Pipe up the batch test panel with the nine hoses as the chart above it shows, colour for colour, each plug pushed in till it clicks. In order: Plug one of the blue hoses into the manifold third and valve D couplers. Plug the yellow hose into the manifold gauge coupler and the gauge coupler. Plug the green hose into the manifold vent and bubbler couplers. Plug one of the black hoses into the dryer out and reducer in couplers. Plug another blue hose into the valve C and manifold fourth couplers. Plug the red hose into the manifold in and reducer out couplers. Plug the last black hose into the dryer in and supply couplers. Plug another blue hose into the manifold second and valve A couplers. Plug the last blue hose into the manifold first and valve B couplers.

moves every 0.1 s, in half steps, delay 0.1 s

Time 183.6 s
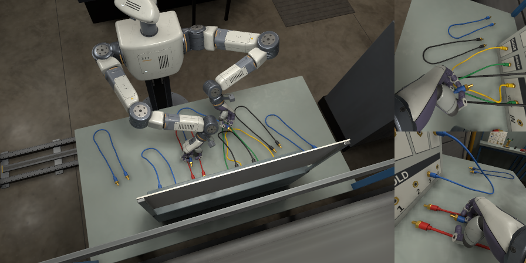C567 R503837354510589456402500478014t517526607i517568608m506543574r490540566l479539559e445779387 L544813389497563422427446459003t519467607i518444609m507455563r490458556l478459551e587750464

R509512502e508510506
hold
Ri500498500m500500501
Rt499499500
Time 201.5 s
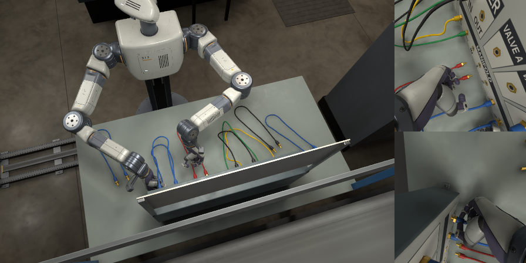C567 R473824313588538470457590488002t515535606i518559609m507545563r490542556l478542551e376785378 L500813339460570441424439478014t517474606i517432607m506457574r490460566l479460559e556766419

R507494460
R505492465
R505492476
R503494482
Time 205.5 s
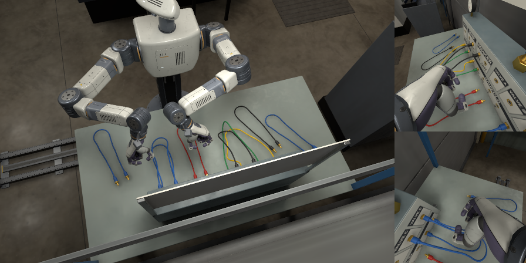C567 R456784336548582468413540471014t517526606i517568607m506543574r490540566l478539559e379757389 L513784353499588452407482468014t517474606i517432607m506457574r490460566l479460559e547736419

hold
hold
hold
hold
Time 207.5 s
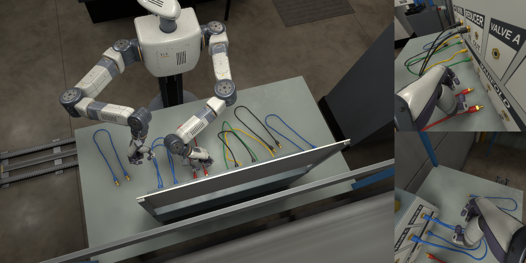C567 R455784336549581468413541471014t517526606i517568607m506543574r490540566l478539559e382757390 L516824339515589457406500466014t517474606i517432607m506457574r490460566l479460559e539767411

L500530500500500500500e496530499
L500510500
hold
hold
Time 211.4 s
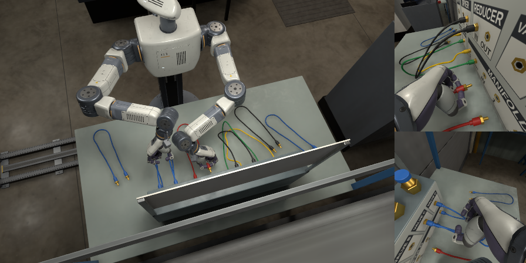C567 R476784336533587463406526476014t517526606i517568607m506543574r490540566l478539559e407743385 L524822344511587451407491464002t518467606i518443609m506456564r490459557l478459552e552769414

R608500498494510523500 L517430568481494520500t501486492i504519487r500498499e574398547
R606506501496510522500 L519434567483494520500t501484490i504521485e567416551
R602520502495508520500e646536524 L522432569481492522500t501482489i505522483r500499500e572440556
R588540502495508518500e627566522 L522432569481492522500t502481488i505523482e570464557
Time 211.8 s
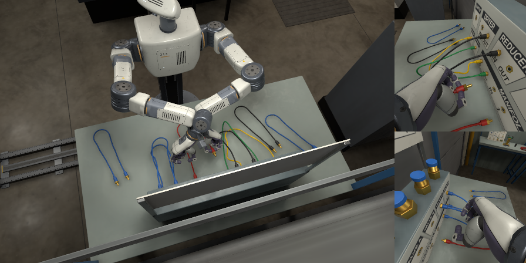C567 R498785336515589458402509483014t517526606i517568607m506543574r490540566l478539559e440738388 L527807358501579439411473463003t518467606i519443609m506455562r490457555l478458551e569750423

R554572501495506512500e579578508 L521430567483494520500
R523596500e532572495 L518432563483494520500
R501604498e500570485 L516434562483494520500
R498604499e496572487 L514442554484494517500
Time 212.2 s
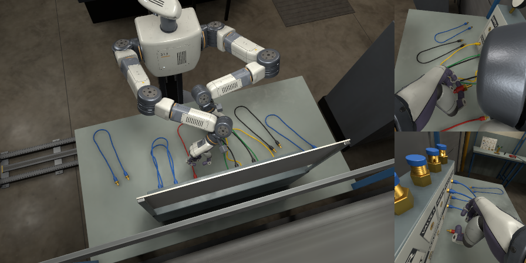C567 R511799336505589455401499488014t517526606i517568607m506543574r490540566l478539559e458753390 L532791372493569428419454464002t518467606i519443609m506455562r490457556l478458551e583743436

R500604500e500570492 L510466535491496511500
R502600501e503572495 L505490511
R500586500e500562500 L499500498500500500500t502483490i505521484
R498566499 Lt501487493i504518488m500499499r500500499l500499499
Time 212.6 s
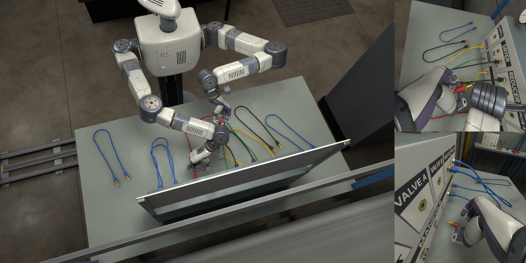C567 R511820336506589455401500487014t517526606i517568607m506543574r490540566l478539559e458768388 L534783380489563423424445466002t518466606i519443609m506455562r490457556l478458551e590741443

R498534499500500500500 Lt501492495i503514491r500499499
Lt501494496i503513492
hold
Lt500493496m500501501r499500500l500501501
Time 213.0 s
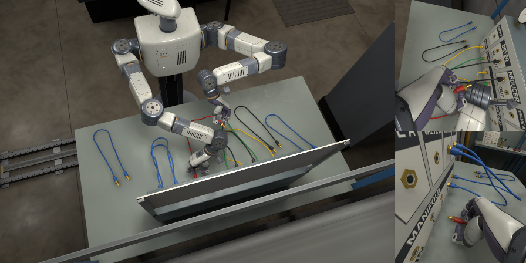C567 R511830336506589455401500487014t517526606i517568607m506543574r490540566l478539559e458774389 L534783379490563423424445466003t518467606i518443609m506454561r490456555l478457550e589741443

hold
hold
hold
hold
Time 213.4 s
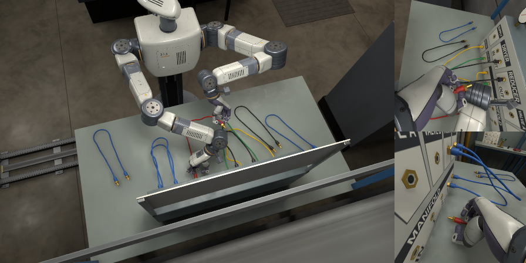C567 R511829336506589455401500487014t517526606i517568607m506543574r490540566l478539559e458774389 L534783379490563423424445466003t518467607i518443609m506455562r489456555l478458551e589741443

hold
hold
hold
R489524491500496500500
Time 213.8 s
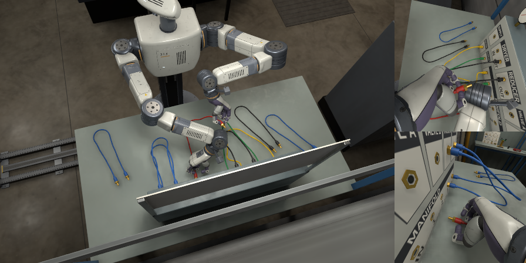C567 R511829336506589455401500487014t517526606i517568607m506543574r490540566l478539559e458774389 L534783379490563423424445466003t518467607i518443609m506455562r489456555l478458551e589741443

R479546483500494500500e477536492
R482548487500496500500e480542495
R492534494
R500518500 L501498502
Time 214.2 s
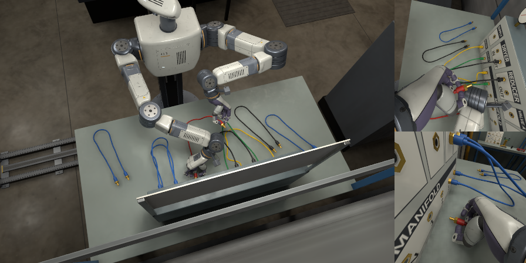C567 R508837333507589455401500485014t517526606i517568607m506543574r490540566l478539559e455779388 L534783379490563423424445466003t518467607i518443609m506455562r489456555l478458551e589741443

hold
hold
hold
Rt499503500i500496500
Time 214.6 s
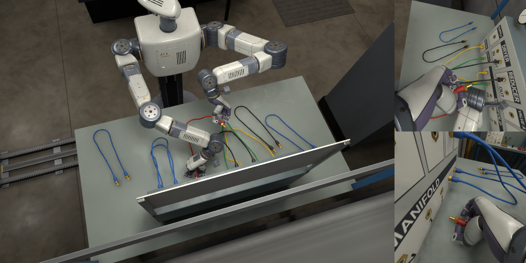C567 R508838333507589455401500484014t518527606i517568607m506543574r490540566l478539559e455781388 L534783380490563423424445466003t518467607i518443609m506455562r489456555l478458551e589741443

hold
Ri500496500
Rt499498500i500496500
Ri500496500
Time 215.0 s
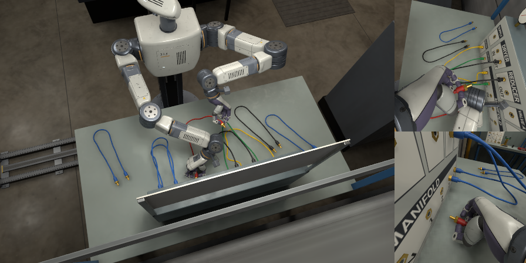C567 R508838333507589455401500484011t518529606i518565607m506543574r490540566l478539559e455781388 L534783380490563423424445466003t518467607i518443609m506455562r489456555l478458551e589741443

Ri500496500
Ri500496501
Ri500496501
Ri501495501 Li503514491r500500501
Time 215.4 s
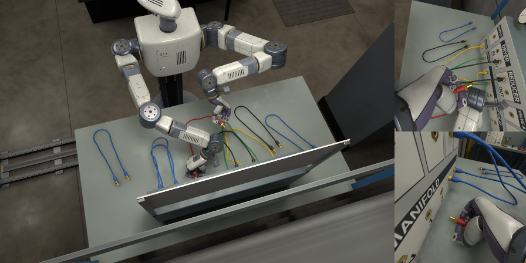C567 R508838333507589455401500485010t518527606i518561608m506543574r490540566l478539559e455781388 L534783379490563423424445466003t518467607i518443609m506455562r489456555l478458551e589741443

Ri501495500
Ri501495500
Ri500495500
Rt501507498i501494496m500500499r500500499l501500499
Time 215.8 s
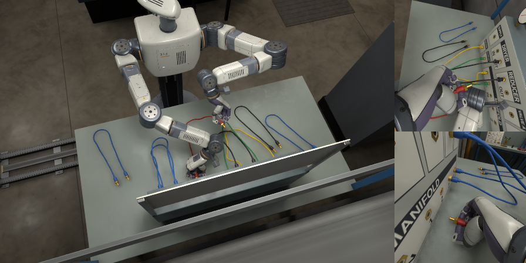C567 R508838333507589455401500485008t517527606i519555608m506543574r490540566l478539559e455781388 L534783379490563423424445466003t518467607i518443609m506455562r489456556l478458551e589741443

Rt501516494i502487490m500500497r500500497l501500497
Rt502523489i504482485
Rm500500497r500500497
Rt502520489i504478484m500500497r500500497l500500498
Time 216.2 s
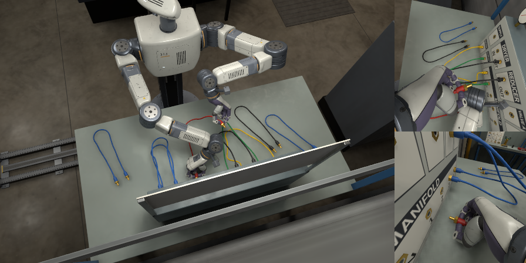C567 R508838333507589455401500484004t518530606i520555608m506544572r490540564l479539558e455781388 L534783379490563423424445466003t518467607i518443609m506455562r489456556l478458551e589741443

Rm500500497l500500498
Rm500500497r500500497l501501498
Rm500500497r500500497l501501498
hold
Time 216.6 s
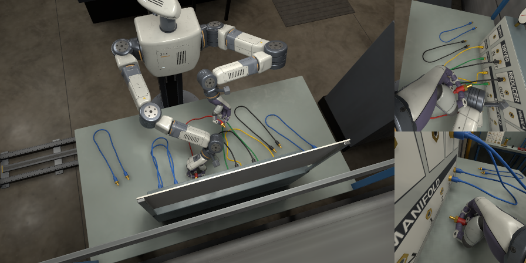C567 R508838333507589455401500484002t519533606i519556608m506544568r491540561l479540555e455781388 L534783380490563423424445466003t518467607i518443609m506455562r489456556l478458551e589741443

R500496500t501519488m500500497r499501497l500500498 L508504493501502502500
R505462503501498498500 L542518480503508510500
R516432506502498493500t501517489i505478484m500500497l499500498 L577534465505516517500
R537440514505496482500t500513492i504481487m500501498r500501498l500501499 L597540460504518522500i503515490
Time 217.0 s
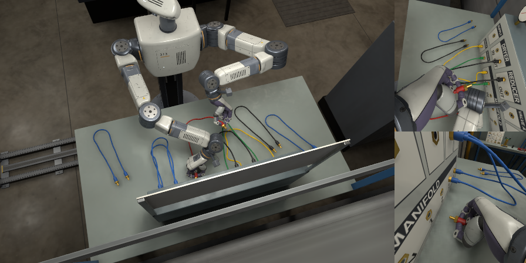C567 R508835334508589456401501484002t518533606i518556609m506544565r490541558l479540552e455779387 L537785377486563424424444467003t518467607i518443609m506455562r489456556l478458551e592743446

R554468522509492473500t500508494i503484490m500501498l500501499 L599540459504518522500t500490495i504517488
R559484525512492469500t500506496i503486491m500501499r500501499l500501499 L595540456504520522500t501488493i504519486
R560488520511492468500i503485491r500502499 L593542454504520520500t501485492i504520485
R561492516512492469500 L590540457504518520500t502483490i505522483
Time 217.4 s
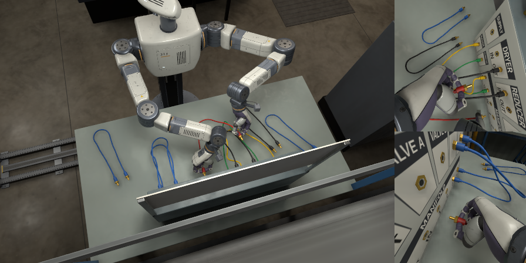C567 R519826338525589461404518480003t518533607i519557610m506545562r490542556l478541551e454774387 L556793369466562430430433475003t517467607i519443608m506455562r489456556l478458551e604755459

R554496507511492472500t500508495i504484490 L585536463504516520500t502481489i505523481
R538504487t499506495i503485490 L568528470503512516500
R521508471t500508495i504484489 L548520478501510510500
R508506479t499506495i503485490 L523510487i505523482
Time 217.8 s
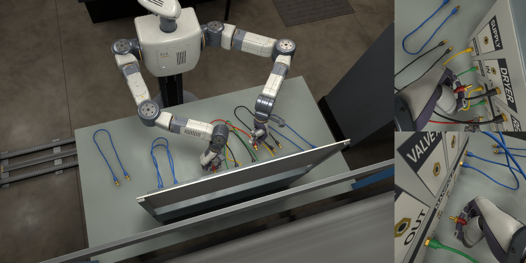C567 R531826339543585469410537478003t518533607i518557610m506545562r490543555l478542551e457775388 L573801361450558436437424480002t517467606i519443608m506455562r489456556l478458551e607762464

R500502492499500498500t500506496 Lt502486492i504519486r500500499
Lt501490495i503516489m500499499r500500498l500499499
Lt501494497i503513492
Lr500500499l501500500
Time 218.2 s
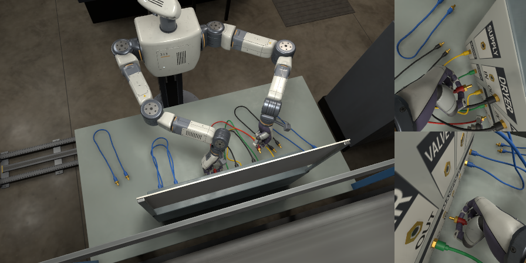C567 R531826336543585469410538478003t518533607i519557610m506545562r490543555l478542551e459775389 L576802359447557438438423482003t517467607i519443608m506455562r490456555l477458551e607763464

Lt501493496r500500501
hold
hold
hold
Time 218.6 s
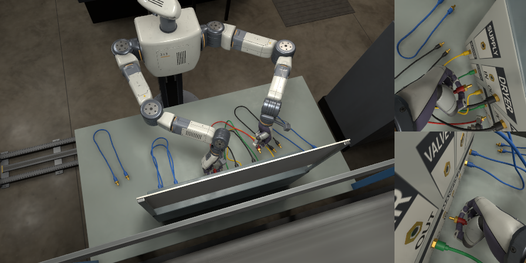C567 R532826336543585469410538477003t518533607i519557610m506545562r490543555l478542551e459775389 L576802359447557437438423482004t518468607i518443608m506454561r490457556l478458551e607763464

Lm500501501
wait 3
R501498496
R502496491501502502500
R504496491502504501500
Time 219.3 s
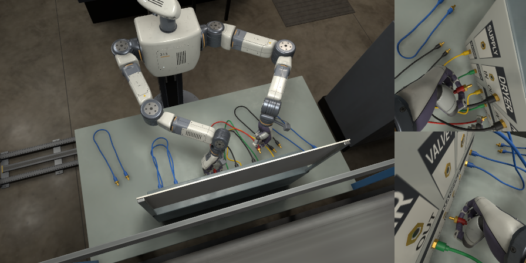C567 R532826335543585469410538478003t518533607i519557610m506545562r490543555l478542551e459775389 L576802359447557437438423482003t518468607i518443608m506455562r490456556l478458551e607763464

R504498491502504499500
R503498489500504500500
R501498489
R501500489
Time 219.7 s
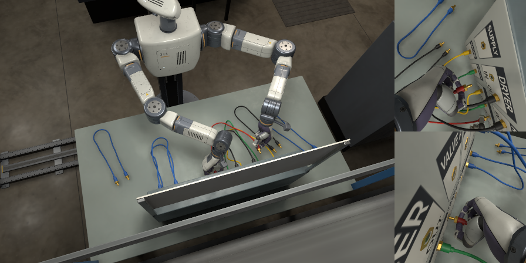C567 R532826333542585469409537480003t518533607i519557610m506545562r490543555l478542551e462774391 L576802359447557437438423482003t518468607i518443608m506455562r490456556l478458551e607763464

R504500491
R505498490
R505498490
Rt501508495i503482488
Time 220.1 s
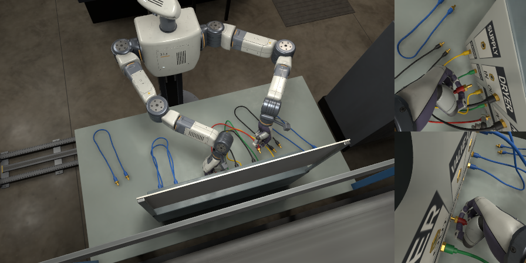C567 R533825331542585468409537481003t517533606i519557610m506545562r490543555l478542551e465774392 L576802359447557437438423482003t518468607i518443608m506455562r490456556l478458551e607763464

Rt501510494i503480486
Rt501513493i504479484
Rt502515491i505477482
Rt503518490i506475480
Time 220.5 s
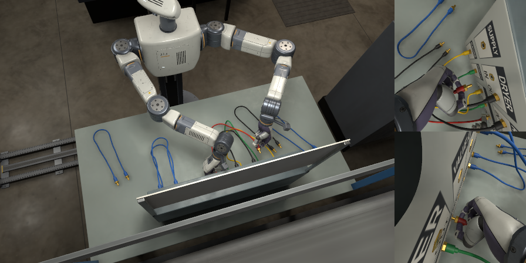C567 R533825331542585468409537481003t517533606i518557609m506545562r490543555l478542551e466774393 L576802359447557437438423482003t518468607i518443608m506455562r490456556l478458551e607763464

R502500493493502498500
R504498491484504496500
R506498484480508495500i506476481
R507498481480508495500
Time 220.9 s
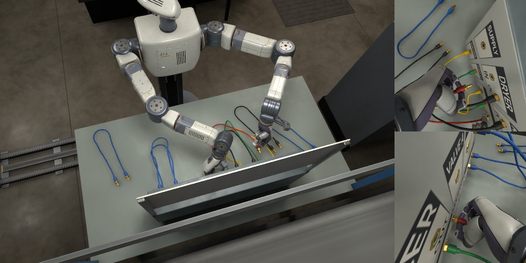C567 R533825330542582461409537480003t517533606i518557609m506545562r490543555l478542551e464774392 L576802359447557437438423482003t518468607i518443608m506455562r490456556l478458551e607763464

R510496476484506496500
R510494470491502498500t504519488i506476482
R510492470
hold
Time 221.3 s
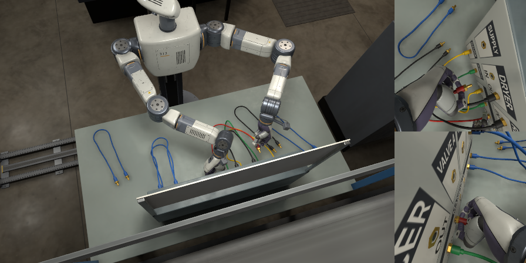C567 R534825328542578453409537481002t514535605i518558610m506545562r490543555l478542550e465775393 L576802360447557437438423482003t518468607i518443608m506455562r490456556l478458551e607763464

R505494488t506518489i506473481
R503498495
R501500502
R498502509
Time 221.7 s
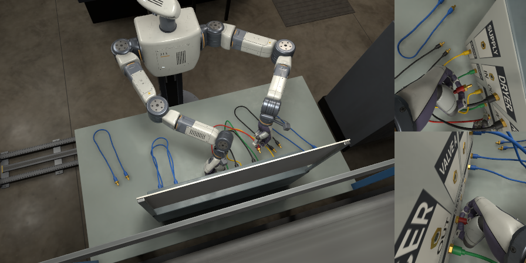C567 R534825328542577453409537480002t515535605i518558610m506545562r490543555l478542550e465775392 L576802359447557437438423482003t518468607i518443608m506455562r490456556l478458551e607763464

R496502509
Rt504518489i506474482
Rt504520487i506473480
hold
R500500506
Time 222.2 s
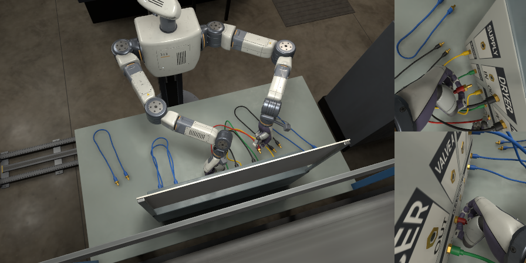C567 R534825329542577453409537480002t517534606i518557610m506545562r490543555l478542550e463775391 L576802359447557437438423482003t518468607i518443608m506455562r490456556l478458551e607763464

hold
R498498501
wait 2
R499500502
R500500500
hold
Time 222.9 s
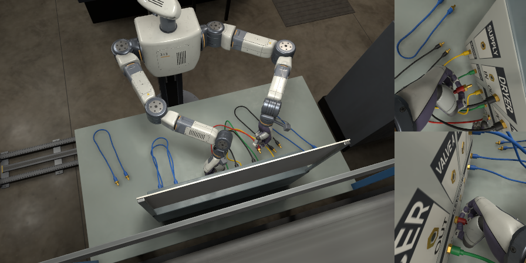C567 R534825328542577453409537480002t516534606i518557610m506545562r490543555l478542550e463775391 L576802359447557437438423482003t518468607i518443608m506455562r490456556l478458551e607763464

Lt501492495i503512493
hold
R498500501500500500500t503516491i505478485 L500492500
Rt501506497i501492496 L498454501
